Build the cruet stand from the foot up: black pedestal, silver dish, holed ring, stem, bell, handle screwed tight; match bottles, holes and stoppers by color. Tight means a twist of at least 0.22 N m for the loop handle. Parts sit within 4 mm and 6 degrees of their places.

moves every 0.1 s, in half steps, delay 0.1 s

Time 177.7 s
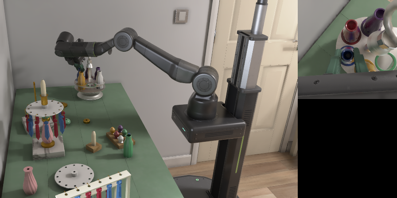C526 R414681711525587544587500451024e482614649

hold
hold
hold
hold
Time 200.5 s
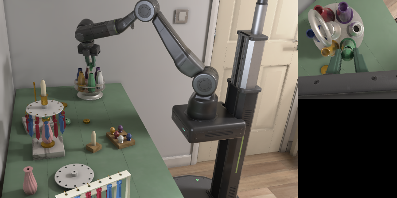C526 R432667693506597525597500475023e506576642

R502502499
R502508499
R502518499
R502526499
R504528499
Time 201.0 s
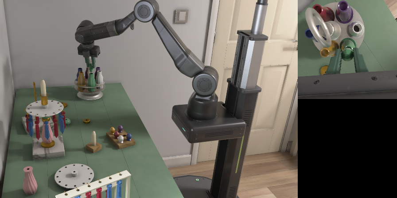C526 R432670693506597525597500475023e504577643

R503524497
R501516498
R501510498
hold
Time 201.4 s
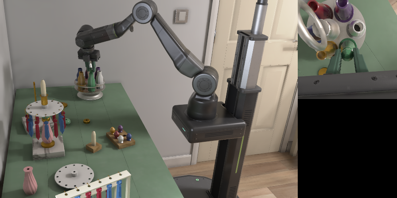C526 R432675693506597525597500475023e503578643

hold
R502502499500500500514
hold
hold
hold
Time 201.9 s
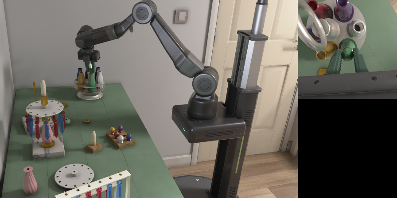C526 R432676693506597525597500475037e503579643

R504498499
hold
hold
hold
